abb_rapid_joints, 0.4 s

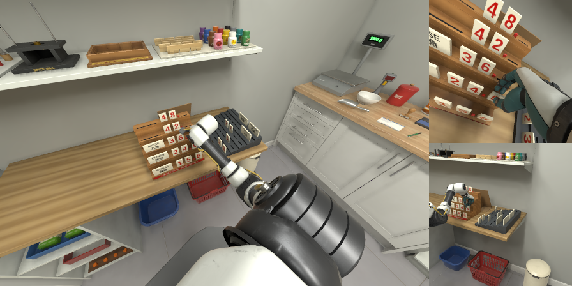R joints 15 25 102 15 -77 28, 523 -374 122, 10 11 -99, 93 -37 5, 14, tips 15 33 125, 24 61 126, 6 62 125, -10 41 59, -22 41 53. Torso joints 441. Base. Head -45 46. Camera 49 -62 686, 49 -49 -72, -70 -71 0
MoveAbsJ [14.9,25.0,102.0,15.3,-76.6,28.4], vmax, fine, tool0;
g_MoveTo 13.7;
Set_thumb [14.8,33.1,124.5];
Set_index [24.1,61.5,125.6];
Set_middle [6.1,62.2,125.2];
Set_ring [-9.6,41.3,59.3];
Set_little [-21.7,40.7,53.4];
Set_torso [441.4];
Set_base [0.0,0.0,0.0];
Set_head [-44.8,45.7];

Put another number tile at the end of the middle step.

MoveAbsJ [16.4,26.7,103.4,10.7,-82.4,37.2], vmax, fine, tool0;
g_MoveTo 18.2;
Set_thumb [14.8,30.1,124.5];
Set_index [24.1,63.5,125.6];
Set_middle [6.1,62.4,125.2];
Set_ring [-9.6,39.9,63.9];
Set_little [-21.7,40.7,57.1];
Set_head [-44.6,45.7];
